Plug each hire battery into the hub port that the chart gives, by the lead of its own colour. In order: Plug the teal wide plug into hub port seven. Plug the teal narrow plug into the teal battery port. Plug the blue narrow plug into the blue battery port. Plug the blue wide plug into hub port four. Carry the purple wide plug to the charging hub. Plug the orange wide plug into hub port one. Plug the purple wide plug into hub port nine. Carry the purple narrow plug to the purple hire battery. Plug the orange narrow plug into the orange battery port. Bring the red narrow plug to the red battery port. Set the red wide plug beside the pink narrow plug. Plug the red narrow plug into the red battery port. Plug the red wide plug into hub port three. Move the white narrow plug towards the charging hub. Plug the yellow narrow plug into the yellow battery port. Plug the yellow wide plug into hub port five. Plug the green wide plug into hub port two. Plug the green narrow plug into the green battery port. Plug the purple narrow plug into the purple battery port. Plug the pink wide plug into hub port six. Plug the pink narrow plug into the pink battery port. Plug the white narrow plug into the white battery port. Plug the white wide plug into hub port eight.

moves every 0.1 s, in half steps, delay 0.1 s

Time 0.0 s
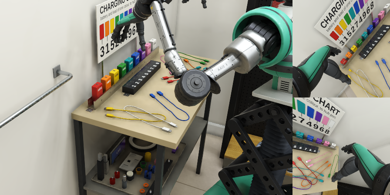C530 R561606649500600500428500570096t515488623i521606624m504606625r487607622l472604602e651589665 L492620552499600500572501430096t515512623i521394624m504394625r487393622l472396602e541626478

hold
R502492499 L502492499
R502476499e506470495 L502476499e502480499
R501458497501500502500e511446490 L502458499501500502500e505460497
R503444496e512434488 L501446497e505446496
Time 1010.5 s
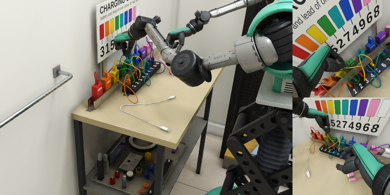C530 R537655619476579443406495533011t515529625i515565625m507544574r490541566l479539560e649589641 L484650598494598518577516438000t516460625i518446626m506455563r490457556l478458551e540619497

L502476499
L502476499
L502476499
L500484500
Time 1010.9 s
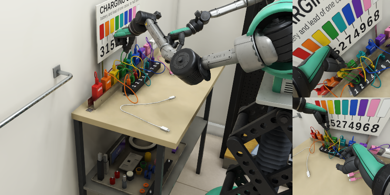C530 R537655619476579443406495533011t515529625i515565625m507544574r490541566l479539560e649589641 L484645598494598518577516438000t516460625i518446626m506455563r490457556l478458551e540617497

L499494498
hold
hold
hold
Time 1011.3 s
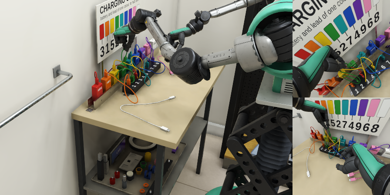C530 R537655619477579443406495533011t515529625i515565625m507544574r490541566l479539560e649589641 L484643598495598518577516438000t516460625i518446626m506455563r490457556l478458551e539617497

L504492498501500502500
L505484496503502503500e494500485
L509476492507506506500
L515472485509510507500
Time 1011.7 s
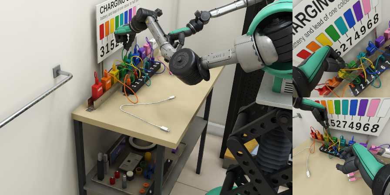C530 R537655619476579443406495533011t515529625i515565625m507544574r490541566l479539560e649589641 L484641597493598520576518438000t516460625i518446626m506455563r490457556l478458551e539617496

L524474479513516510500
L529476476516520511500
L534486472520524511500
L537494469523526512500
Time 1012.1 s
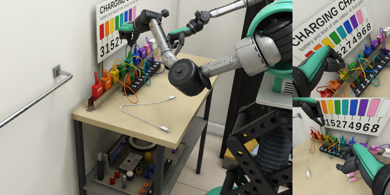C530 R537655619476579443406495533011t515529625i515565625m507544574r490541566l479539560e649589641 L489636594489595531566530431000t516460625i518446626m506455563r490457556l478458551e538622487

L538498468525528513500
L538498468525528513500
L537502469524528511500
L536506471524528509500
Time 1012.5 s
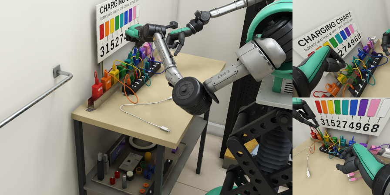C530 R537655619476579443406495533011t515529625i515565625m507544574r490541566l479539560e649589641 L497635587488586549548549427000t516460625i518446626m506455563r490457556l478458551e541629471

L534512472525530507500
L533516475525530507500e491478434
L525518478524524505500
L517518479520520502500e492478462
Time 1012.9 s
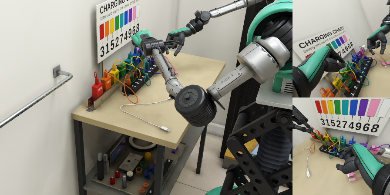C530 R537655619476579443406495533011t515529625i515565625m507544574r490541566l479539560e649589641 L505637583494575565529564429000t516460625i518446626m506455563r490457556l478458551e541629456

L514520483520520500500e514512483
L517520484522522499500e553560507
L522522481525524502500e577586527
L523524477528526503500
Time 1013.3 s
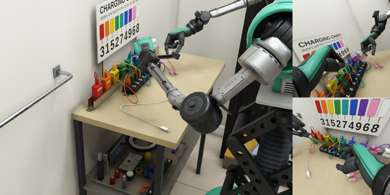C530 R537655619477579443406495533011t515529625i515565625m507544574r490541566l479539560e649589641 L508641579504565576519574436000t516458625i518447626m506455563r490457556l478458551e545632452

L523526477530528504500
L523526477530528504500
L521528478528528503500
L520524480523526503500
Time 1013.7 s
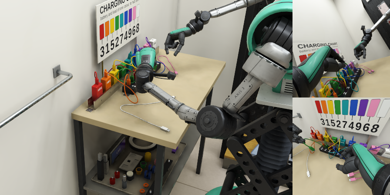C530 R537655619476579443406495533011t515529625i515565625m507544574r490541566l479539560e649589641 L514647574519548586506586450000t516458625i518447626m506455563r490457556l478458551e558644459

L518520486521522504500
L513514490516516502500
L508508492509510500500
L505504496504506500500
